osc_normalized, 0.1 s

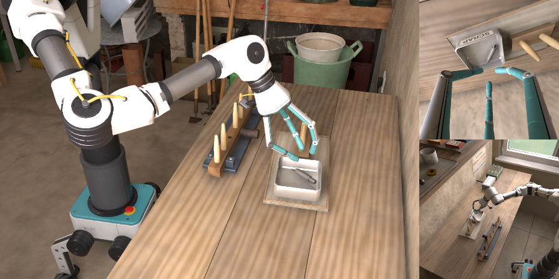R 705 -243 115, 50 0 -87, 66 65 38, 35, tips 0 -23 200, 21 12 200, -21 12 200. Base. Camera 675 -1100 735, -19 80 -57, 98 21 -4

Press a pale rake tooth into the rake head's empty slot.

[-0.002, 0.124, 0.037, 0.027, 0.056, 0.000, 0.60, 0.000, 0.000, 0.000, 0.000, 0.000, 0.000, 0.000, 0.000, 0.000, 0.000, 0.000, 0.000]
